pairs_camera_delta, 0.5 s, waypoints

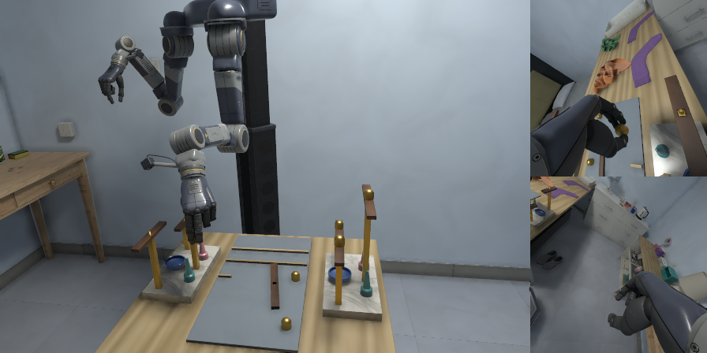R -608 -314 1549, 5 94 35, -46 33 -83, 15, tips 15 26 124, 15 68 125, 6 43 74, -10 41 66, -21 39 59. L -168 142 912, 5 94 34, -26 -32 91, 15, tips 15 -31 124, 24 -61 125, 7 -61 125, -10 -42 56, -22 -42 51. Base. Camera 605, -5 -94 -34

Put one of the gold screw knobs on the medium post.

R: position x=+0 y=+0 z=+0 rotation rx=+0.0 ry=+0.0 rz=-0.1 grip=+1 thumb thumb_x=+0 thumb_y=+0 thumb_z=+0 index index_x=+0 index_y=+0 index_z=+0 middle middle_x=+0 middle_y=+0 middle_z=+0 ring ring_x=+0 ring_y=+0 ring_z=+0 little little_x=+0 little_y=+0 little_z=-1 | L: position x=-103 y=-42 z=-9 rotation rx=-1.0 ry=-14.3 rz=-5.3 grip=-15 thumb thumb_x=+1 thumb_y=-12 thumb_z=-3 index index_x=-1 index_y=+6 index_z=-2 middle middle_x=+0 middle_y=+6 middle_z=-2 ring ring_x=+0 ring_y=+0 ring_z=+0 little little_x=+0 little_y=+0 little_z=+0 | base forward=+0 left=+0 turn_left=+0.0
